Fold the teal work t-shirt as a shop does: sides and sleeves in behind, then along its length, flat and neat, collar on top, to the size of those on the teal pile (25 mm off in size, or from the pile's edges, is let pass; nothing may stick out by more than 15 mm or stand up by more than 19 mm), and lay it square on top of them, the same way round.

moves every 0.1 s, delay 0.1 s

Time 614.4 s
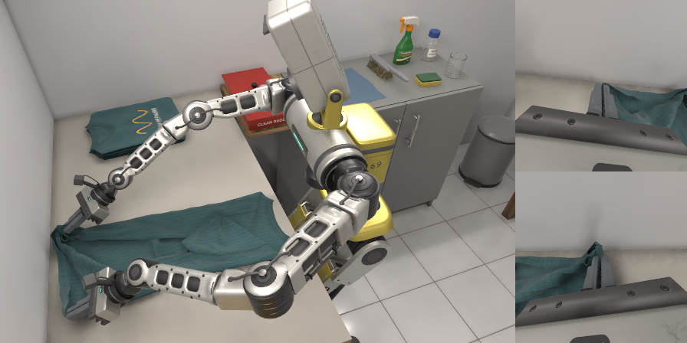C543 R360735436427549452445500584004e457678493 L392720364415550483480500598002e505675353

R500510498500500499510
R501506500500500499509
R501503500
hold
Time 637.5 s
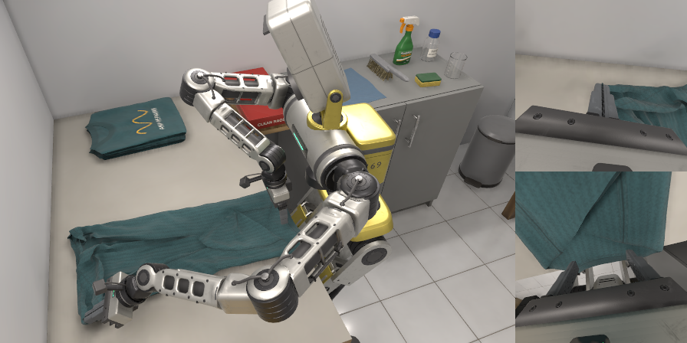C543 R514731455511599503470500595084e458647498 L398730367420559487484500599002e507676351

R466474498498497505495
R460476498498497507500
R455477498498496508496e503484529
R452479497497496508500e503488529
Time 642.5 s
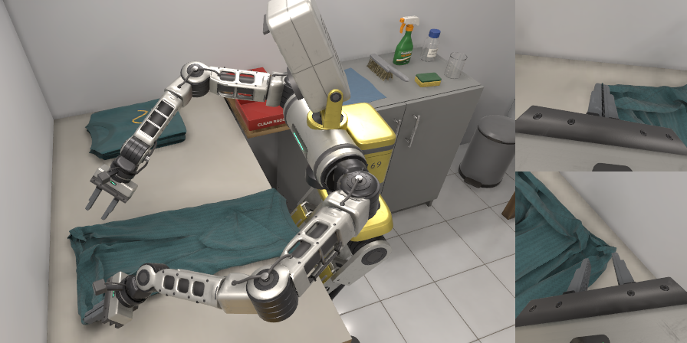C543 R386717438442572463419446521039e454657518 L398730367420559487484500599002e507676351

R497506499508487508500
R496506498508488508500
R496507499509488508500
R495508497509488508500
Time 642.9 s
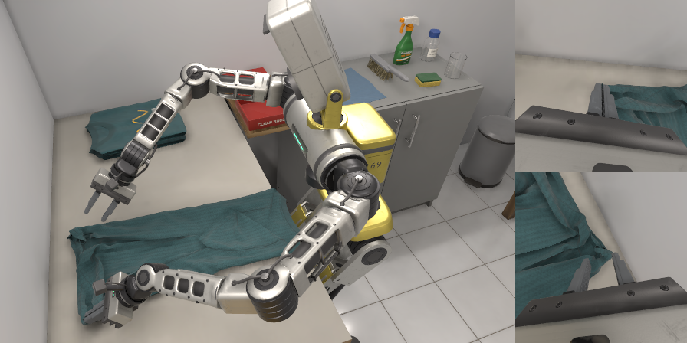C543 R384720438440570461424434498039e454658516 L398730367420559487484500599002e507676351

R494509496509488508497
R492512495509488508500
R489515494509488508500
R485519491507490507500
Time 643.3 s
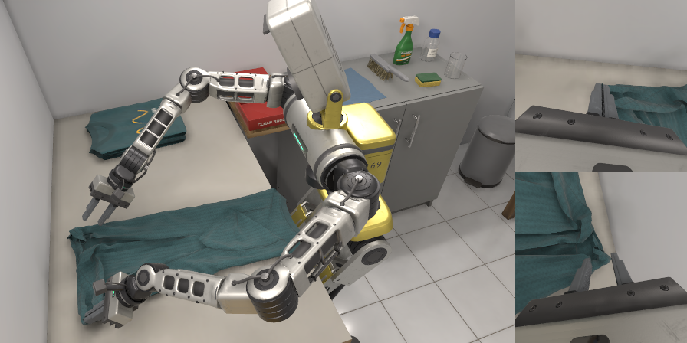C543 R381725436439568459436428475036e454662512 L398730367420559487484500599002e507676351

R482521489506492506500
R483520489504495504500
R485516490502498502500
R488512492
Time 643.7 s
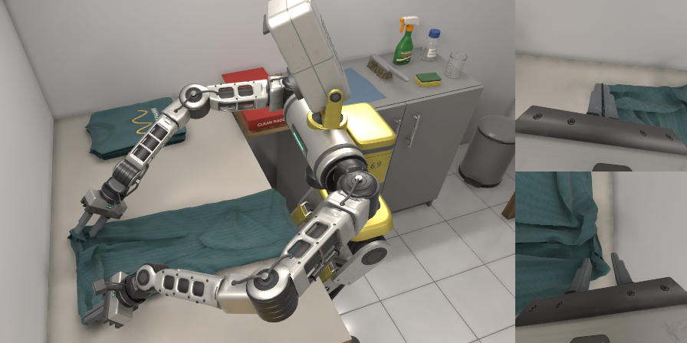C543 R374733431439567458444426463036e455672501 L398730367420559487484500599002e507676351

R491510494
R494507496
R496504497
hold
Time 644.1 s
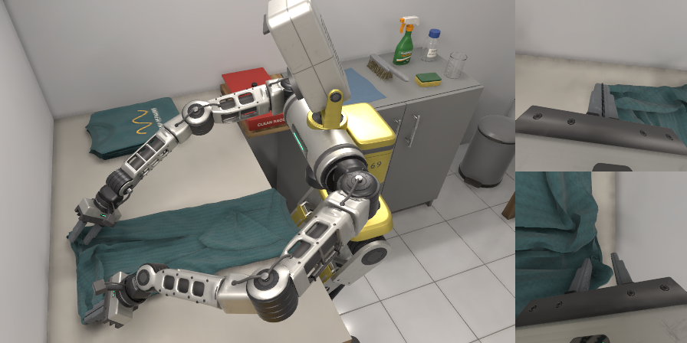C543 R370737429439567458444426462036e457678495 L398730367420559487484500599002e507676351

hold
hold
hold
R500500500499501500500
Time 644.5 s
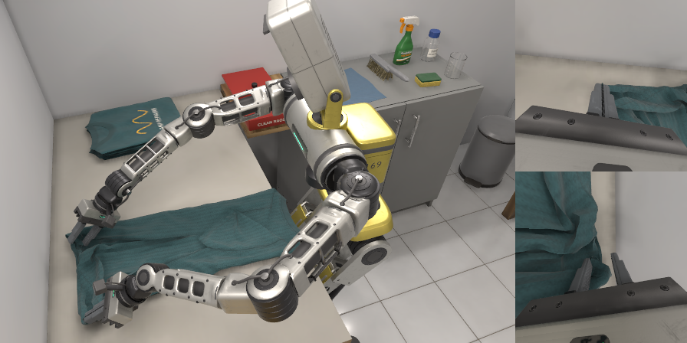C543 R370737429439567458444426462036e457679495 L398730367420559487484500599002e507676351

R501500500497503499500
R501499501495505497500
R502497501493508496503
R502497501492510495503
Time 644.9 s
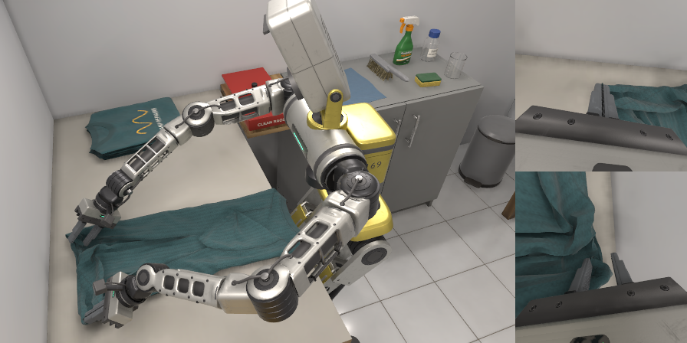C543 R370737429438566459439426473037e456677497 L398730367420559487484500599002e507676351

R502498501491511494500
R502499501490512494500
R502498500490512494500
R502498500490511494500
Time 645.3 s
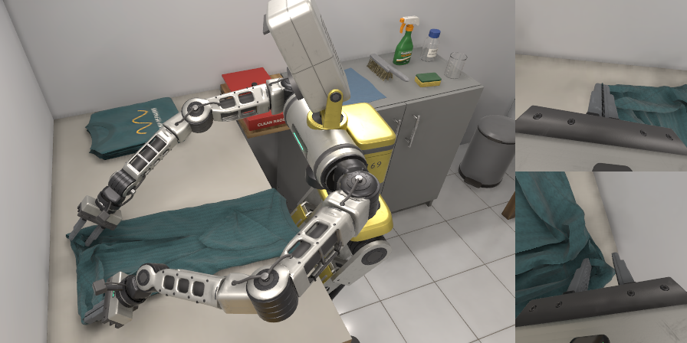C543 R371736429436566460430429495039e456675498 L398730367420559487484500599002e507676351

R501499500490511494500e500494499
R500500501489512495500
R501500499489512495500
R501501500490511494500
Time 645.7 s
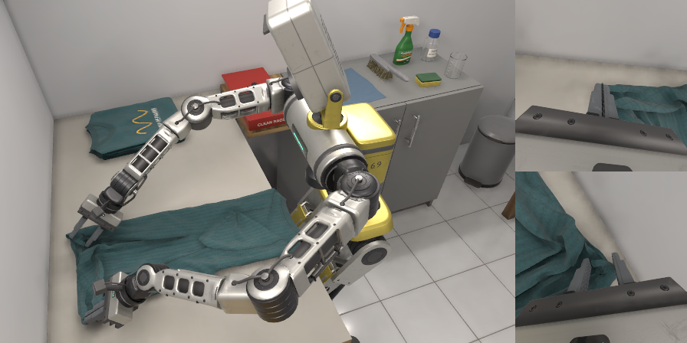C543 R372736429435565461425436519039e456673498 L398730367420559487484500599002e507676351

R500501500490511494500
R499502500489512494500
R499502500489512494500
R498503500491510495500
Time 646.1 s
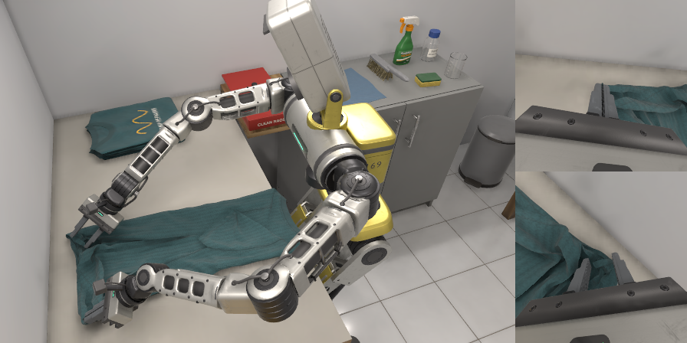C543 R371737429434564462425448542039e456674497 L398730367420559487484500599002e507676351

R498503499493508496500
R499502499494506497500
R499501500496504498500
hold
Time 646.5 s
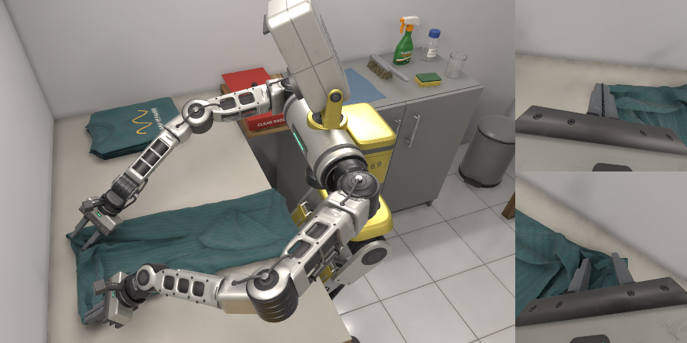C543 R371737429433564462428456553039e456676496 L398730367420559487484500599002e507676351

hold
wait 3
R500500499
hold
hold
